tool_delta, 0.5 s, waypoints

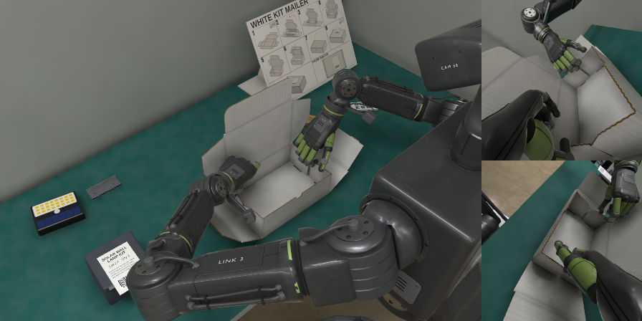R 234 920 917, 21 97 13, -80 25 -54, 0, tips 64 96 80, 22 79 104, 5 84 111, -12 77 105, -31 68 91. L 9 910 804, 1 90 43, -61 35 -71, 23, tips 16 -20 106, 17 -72 108, 6 -44 74, -10 -40 66, -21 -39 60. Base. Camera 989, 0 71 70, 100 0 0

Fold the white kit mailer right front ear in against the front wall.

R499500507502501501500t500500500i501505503m499501500r498502502l500500500 L501506474489508503507t505507500i500500500m500500499r500500500l500500500
